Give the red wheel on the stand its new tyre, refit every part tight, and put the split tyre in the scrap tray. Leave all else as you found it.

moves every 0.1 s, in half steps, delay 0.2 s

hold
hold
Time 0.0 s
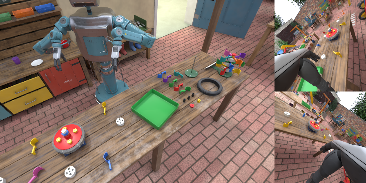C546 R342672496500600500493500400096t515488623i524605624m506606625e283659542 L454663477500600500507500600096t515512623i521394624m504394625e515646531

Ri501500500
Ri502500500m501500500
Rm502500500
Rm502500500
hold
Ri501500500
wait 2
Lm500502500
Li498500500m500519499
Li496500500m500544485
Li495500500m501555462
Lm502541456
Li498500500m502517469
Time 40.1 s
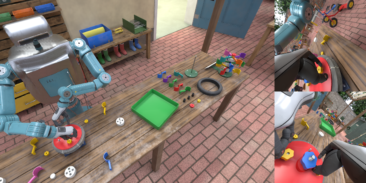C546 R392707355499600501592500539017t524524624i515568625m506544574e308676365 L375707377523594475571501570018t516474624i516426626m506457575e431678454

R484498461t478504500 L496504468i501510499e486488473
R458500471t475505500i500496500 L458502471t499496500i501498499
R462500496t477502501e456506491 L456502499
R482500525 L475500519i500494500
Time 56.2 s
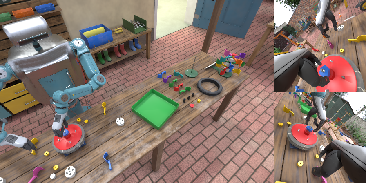C546 R342696337500600500599500484025t515519624i515574625m507543574e256668368 L381699363500600500516500599027t515482624i515424625m506456574e423675444

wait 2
Rt500498500i500503500m499500502
Rt500490501i502512502m499502516
Rt500479501i504521501m498515537
Rt500474499i507524499m498547546
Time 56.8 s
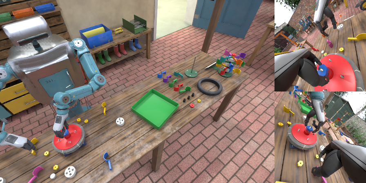C546 R342696337500600500599500484026t515518625i515576626m506543575e256668368 L382700363500600500516500599027t515482624i515424625m506456574e422675445

Rt500478498i506518498m501559533
Rt500488497i505510497m502542514
Rm502523501
hold
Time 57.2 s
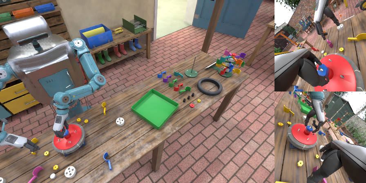C546 R342696337500600500599500484093t515490624i522603625m505593626e256668368 L382700363500600500516500599027t515482624i515424625m506456574e422675445

hold
Rt500507502i500498500m500496500 L505500510
Rt500513502i500493500m500489500 L515500523
Rt500515501i500492499m500489500 L534502532
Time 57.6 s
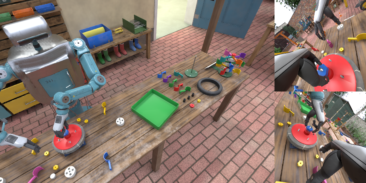C546 R342696337500600500599500484096t515489623i524601626m506606626e256668368 L382700363500600500516500599027t515482624i515424625m506456574e423675445

Rt500511500m500489500 L548502527
Rt500509500i501493499m500489500 L531502480i501510499
Rt500511500i501489500m500488500 L496502434i501510499
Rt500511500i500488500m500488500 L461500446i500503500
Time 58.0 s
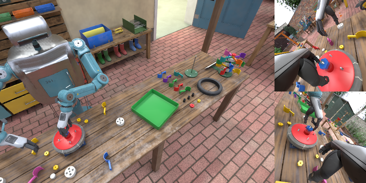C546 R342696337500600500599500484072t515505625i523592625m506592626e256668368 L389700367500600500516500599029t515482624i515420626m506456574e427676449

Rt500509500i500488500m500488500 L445500489i500499500
Rt500509500i500489500m500489500 L436498496e473492478
Rt500501500i500498500m500498500 L433498486t508495500i500499500e478476473
Rt501507499i499496500m500496499 L461500520t509489500e510492501
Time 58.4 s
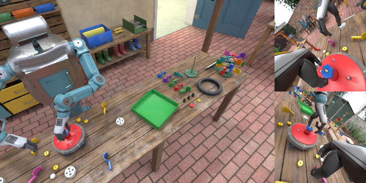C546 R342696337500600500599500484042t515518625i524575625m506575626e256668368 L380701359500600500516499599036t509492624i515425625m506456574e420673442

Rt500502500i500498500m500498500 L500500566t506485500
Rt500503499m500497499 L539502556t501495500
Rt500508498i500495499m500494499 L557498513t498500500
Rt500501500i500499500m500499500 L564500504
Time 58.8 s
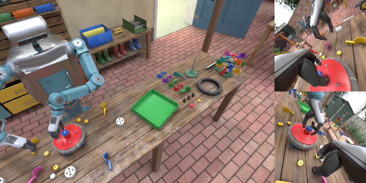C546 R342696337500600500599500484035t515522624i524572625m506572625e256668368 L377700366500600500516500599025t518480624i515424625m506456574e425674445

Rt500498501 L569502514t498502500
L539502480i499512500
Ri500501500 L498500434i500513499
L461498444i500504500
